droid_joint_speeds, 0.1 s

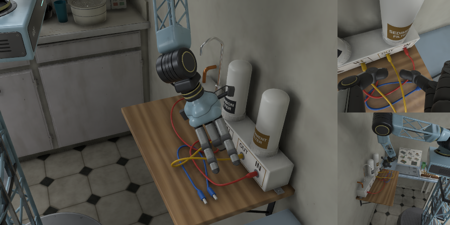R joints -33 77 -42 125 156 43 -25, 643 -126 990, 49 -21 -85, -26 -96 9, 26, tips 0 -25 158, 30 125 157, 0 24 160, -30 122 159. Torso joints 848. Camera 329 -821 1649, 16 78 -60, 98 -20 0

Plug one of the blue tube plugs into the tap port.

[-0.25, 0.05, -0.08, 0.17, 0.24, 0.09, 0.74, 0.83, 0.000, 0.000, 0.000, 0.000, 0.000, 0.000, 0.000, 0.000, 0.000, 0.000, 0.000, 0.000, 0.002]
